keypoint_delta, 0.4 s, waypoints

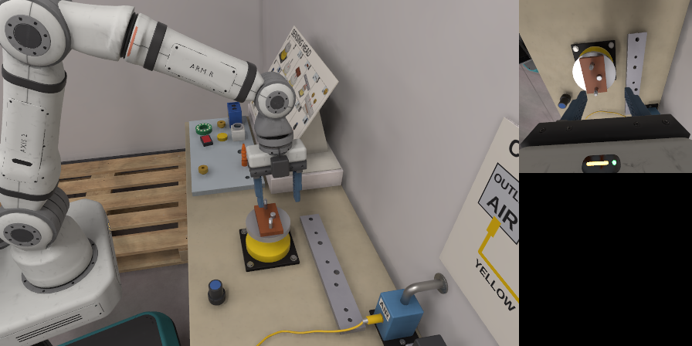R 32 523 566, 6 99 -13, 99 -4 17, 66. Camera 673, -1 63 78, 100 2 0

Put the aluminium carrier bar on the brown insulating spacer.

R570539457502504516501501517
